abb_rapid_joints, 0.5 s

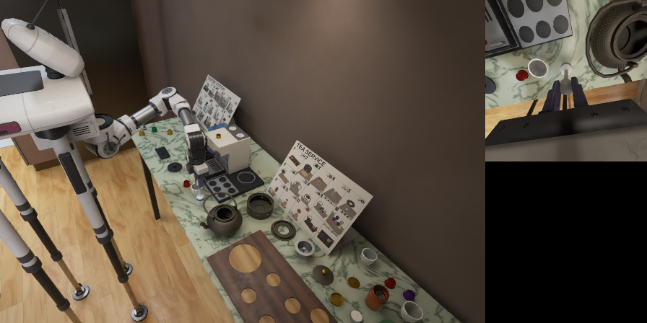R joints -20 104 85 121 76 87 -101, 541 -276 145, 0 0 -100, -1 -100 0, 21. Torso joints 668. Base. Camera 193 -1096 964, 45 64 -62, 84 -54 4
MoveAbsJ [-19.5,104.1,85.0,121.2,75.6,86.9,-101.2], vmax, fine, tool0;
g_MoveTo 20.8;
Set_torso [667.8];
Set_base [0.0,0.0,0.0];

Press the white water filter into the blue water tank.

MoveAbsJ [-33.2,107.8,72.7,125.1,65.6,92.8,-103.6], vmax, fine, tool0;
g_MoveTo 9.6;
Set_base [0.0,0.1,0.0];
